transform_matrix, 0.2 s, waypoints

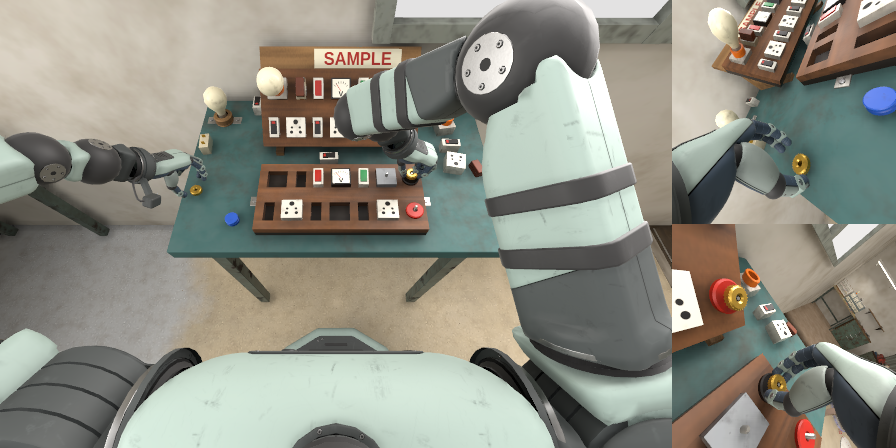R 508 -167 53, 0 0 -100, 14 -99 0, 18, tips 13 24 104, 20 53 105, 4 55 105, -8 36 47. L 489 324 34, 1 0 -100, -86 50 -1, 42, tips 12 -12 104, 20 -67 105, 5 -67 105, -8 -34 55. Base. Head 0 63. Camera 118 2 572, 45 0 -89, 0 -100 0
right matrix: 0.991 0.137 0.000 0.508 0.137 -0.991 -0.004 -0.167 0.000 0.004 -1.000 0.053; gripper: 0.018; thumb: 0.013 0.024 0.104; index: 0.020 0.053 0.105; middle: 0.004 0.055 0.105; ring: -0.008 0.036 0.047
left matrix: -0.504 -0.864 0.006 0.489 -0.864 0.504 0.000 0.324 -0.003 -0.005 -1.000 0.034; gripper: 0.042; thumb: 0.012 -0.012 0.104; index: 0.020 -0.067 0.105; middle: 0.005 -0.067 0.105; ring: -0.008 -0.034 0.055
base: 0.000 0.000 0.000
head: -0.001 1.100

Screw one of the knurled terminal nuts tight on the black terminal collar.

right matrix: 0.990 0.143 -0.001 0.508 0.143 -0.990 -0.002 -0.166 -0.001 0.002 -1.000 0.055; gripper: 0.019; middle: 0.004 0.056 0.105; ring: -0.008 0.035 0.047
left matrix: -0.504 -0.864 0.006 0.489 -0.864 0.504 0.000 0.323 -0.003 -0.005 -1.000 0.034
